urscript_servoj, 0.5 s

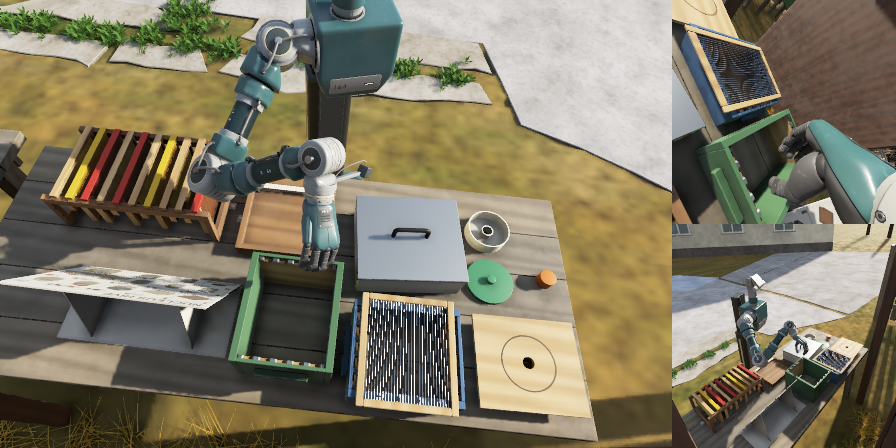R joints 51 37 -38 122 30 -112 31, 523 -166 247, 3 -31 -95, 99 12 -1, 36, tips 15 21 124, 21 72 125, 4 72 125, -13 73 122, -28 75 109. Torso joints 621. Base. Camera 901 -241 1052, -47 15 -87, 21 98 5
servoj([0.8829, 0.6410, -0.6600, 2.1379, 0.5225, -1.9572, 0.5358])
rq_move(158)
set_thumb([0.015, 0.021, 0.124])
set_index([0.021, 0.072, 0.125])
set_middle([0.004, 0.072, 0.125])
set_ring([-0.013, 0.073, 0.122])
set_little([-0.028, 0.075, 0.109])
set_torso([0.621])
set_base([0.000, 0.000, 0.0000])

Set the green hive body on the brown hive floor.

servoj([0.8808, 0.6431, -0.6585, 2.1347, 0.5232, -1.9517, 0.5332])
set_thumb([0.016, 0.021, 0.124])
set_middle([0.004, 0.073, 0.125])
set_base([0.007, -0.005, 0.0101])
